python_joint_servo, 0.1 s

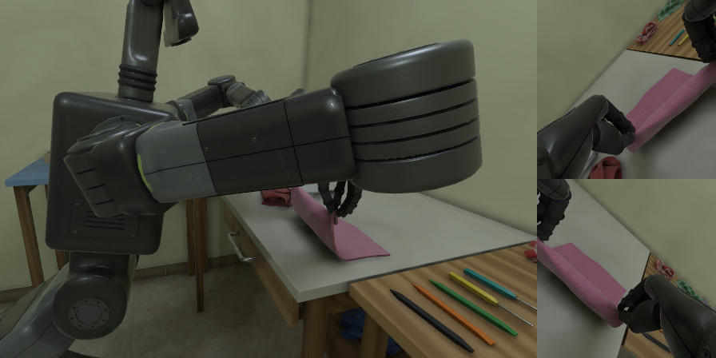R joints 121 44 -97 133 66 -79 84, 439 -100 920, 5 1 -100, 98 17 5, 0, tips 15 40 124, 23 52 126, 2 49 126, -12 47 121, -28 49 110. L joints 127 45 -104 133 67 -73 84, 440 108 920, 5 -1 -100, -98 18 -5, 0, tips 14 -38 124, 22 -49 125, 4 -51 125, -12 -47 121, -28 -49 109. Torso joints 173. Base. Camera 136 -632 1139, 27 93 -26, 96 -27 4
right.servo_j([2.106, 0.763, -1.690, 2.326, 1.147, -1.378, 1.468])
right.gripper.move(0.000)
right.move_thumb(0.015, 0.040, 0.124)
right.move_index(0.023, 0.052, 0.126)
right.move_middle(0.002, 0.049, 0.126)
right.move_ring(-0.012, 0.047, 0.121)
right.move_little(-0.028, 0.049, 0.110)
left.servo_j([2.222, 0.783, -1.817, 2.330, 1.171, -1.277, 1.466])
left.gripper.move(0.000)
left.move_thumb(0.014, -0.038, 0.124)
left.move_index(0.022, -0.049, 0.125)
left.move_middle(0.004, -0.051, 0.125)
left.move_ring(-0.012, -0.047, 0.121)
left.move_little(-0.028, -0.049, 0.109)
torso.move(0.173)
base.move(0.000, 0.000, 0.000)

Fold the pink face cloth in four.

right.servo_j([2.110, 0.765, -1.696, 2.320, 1.144, -1.368, 1.460])
right.move_thumb(0.019, 0.071, 0.108)
right.move_index(0.019, 0.032, 0.117)
right.move_middle(0.005, 0.039, 0.121)
right.move_ring(-0.012, 0.047, 0.122)
left.servo_j([2.227, 0.780, -1.824, 2.323, 1.168, -1.271, 1.465])
left.move_thumb(0.019, -0.070, 0.109)
left.move_index(0.018, -0.031, 0.117)
left.move_middle(0.005, -0.042, 0.121)
left.move_ring(-0.012, -0.048, 0.121)
